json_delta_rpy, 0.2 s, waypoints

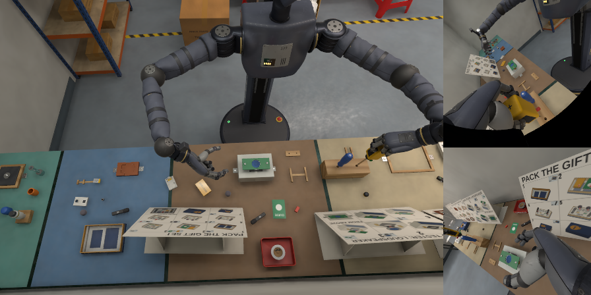R 560 -254 1052, -41 83 -38, 87 23 -44, 76, tips 15 2 124, 24 92 126, 6 92 125, -10 40 66, -22 39 59. L 551 349 1079, -3 2 -100, 12 99 2, 36, tips 11 -21 124, 23 -72 126, 6 -71 126, -10 -43 56, -22 -42 51. Base. Camera 934 -242 1961, -43 -1 -91, 4 100 -3

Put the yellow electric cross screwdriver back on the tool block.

{"right": {"position": {"x": -0.6, "y": -0.5, "z": 0.2}, "thumb": {"thumb_x": 0.1, "thumb_y": -0.8, "thumb_z": 0.1}, "index": {"index_x": -0.1, "index_y": -0.3, "index_z": -0.3}, "middle": {"middle_x": 0.0, "middle_y": -0.3, "middle_z": -0.2}, "ring": {"ring_x": 0.0, "ring_y": 0.0, "ring_z": 0.1}, "little": {"little_x": 0.2, "little_y": 0.0, "little_z": 0.1}}, "left": {"position": {"x": -1.2, "y": 0.0, "z": -0.2}, "rotation": {"roll": 0.0, "pitch": 0.0, "yaw": 1.5}, "grip": 0.22, "thumb": {"thumb_x": 6.5, "thumb_y": -35.1, "thumb_z": -11.8}, "index": {"index_x": -2.1, "index_y": 20.3, "index_z": -5.9}, "middle": {"middle_x": -0.8, "middle_y": 18.7, "middle_z": -7.3}, "ring": {"ring_x": -0.2, "ring_y": 0.1, "ring_z": -0.4}, "little": {"little_x": 0.4, "little_y": 0.0, "little_z": 0.0}}}
